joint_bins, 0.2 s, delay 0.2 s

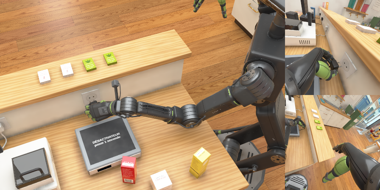R joints 151 10 -83 94 -65 99 -93, 292 49 1378, 0 0 -100, 100 0 0, 96, tips 15 -12 123, 21 106 124, 4 106 125, -13 107 122, -28 104 102. L joints 40 12 25 77 18 -66 34, 671 404 1011, 55 -51 -66, -68 -73 0, 30, tips 15 -27 124, 21 -72 125, 3 -70 126, -12 -64 122, -28 -66 109. Torso joints 476. Camera 147 1087 2080, 25 -59 -77, -92 -38 -1

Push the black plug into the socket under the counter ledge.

128 128 128 128 128 128 128 255 128 128 128 128 128 128 128 128 128 128 128 128 128 128 128 128 127 125 126 130 133 122 39 128 128 128 128 128 128 128 128 128 128 128 128 128 128 128 128
